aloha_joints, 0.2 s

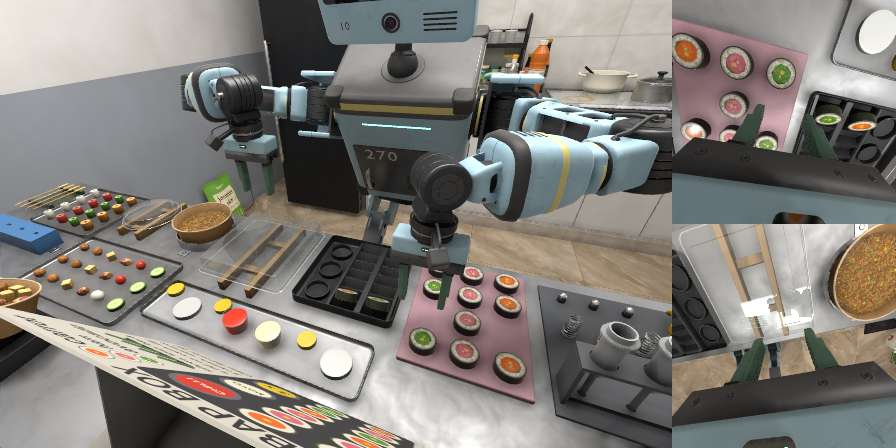R joints 141 61 -93 125 105 -95 65, 412 -261 953, 1 0 -100, 0 -100 0, 56. L joints 127 35 -94 100 -91 86 -115, 541 151 871, 9 0 -100, 0 -100 0, 53. Torso joints 331. Base. Camera 948 187 1273, -76 -36 -54, -40 92 -5
[2.222, 0.606, -1.646, 1.748, -1.586, 1.496, -1.998, 0.49, 2.456, 1.056, -1.615, 2.186, 1.833, -1.666, 1.142, 0.51, 0.331, 0.000, 0.000, 0.000]

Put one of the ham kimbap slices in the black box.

[2.201, 0.641, -1.637, 1.648, -1.470, 1.572, -2.133, 0.49, 2.456, 1.056, -1.615, 2.186, 1.833, -1.667, 1.141, 0.51, 0.331, 0.000, 0.000, 0.000]
